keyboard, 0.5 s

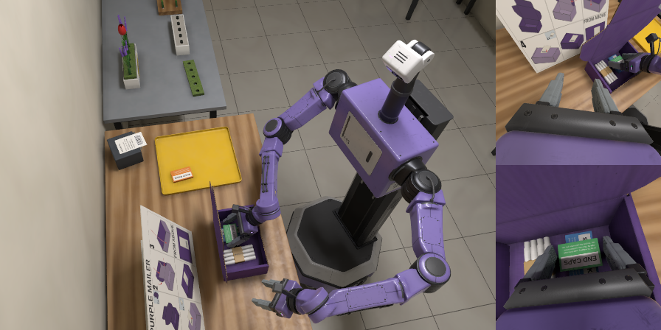R -1 1462 680, -65 75 -12, -18 0 98, 89. L 102 1256 389, -66 67 35, 48 0 88, 54. Base. Camera 2274, 4 83 56, 100 -5 0

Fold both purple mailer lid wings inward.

R> d5 r43 w1 L> a33 r1 w27 k1 e5 l1
